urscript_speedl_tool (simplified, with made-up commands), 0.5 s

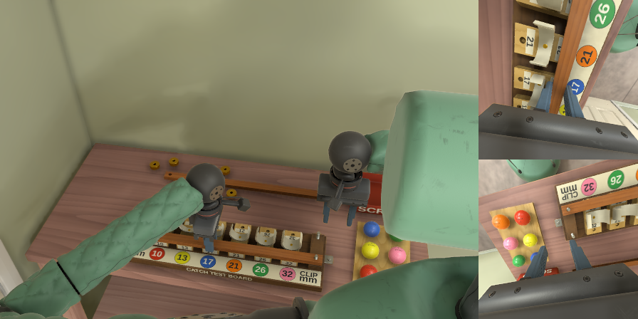R 222 885 765, 0 100 0, -98 0 19, 44. L -83 971 766, 1 100 0, -18 0 -98, 23. Base. Camera 1022, -1 67 74, 100 1 0

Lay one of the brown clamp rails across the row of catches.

right: speedl(in_tool([0.000, 0.000, 0.000, 0.00, 0.00, 0.00]), a=5)
right: rq_move(154)
left: speedl(in_tool([0.001, -0.001, 0.000, -0.02, 0.00, 0.00]), a=5)
left: rq_move(167)
set_base([0.000, 0.000, 0.000])
